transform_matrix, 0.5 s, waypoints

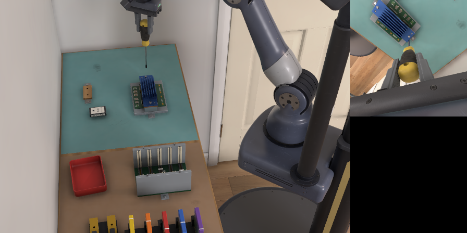R 616 15 254, 0 1 -100, 99 17 0, 31. Base. Camera -256 1214 1245, 38 -61 -69, -85 -53 0
matrix: -0.169 0.986 0.004 0.616 0.986 0.168 0.008 0.015 0.007 0.005 -1.000 0.254; gripper: 0.031
base: 0.000 0.000 0.000

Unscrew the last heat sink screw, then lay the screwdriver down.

matrix: -0.169 0.986 0.003 0.617 0.986 0.169 0.007 0.016 0.006 0.004 -1.000 0.235; gripper: 0.000
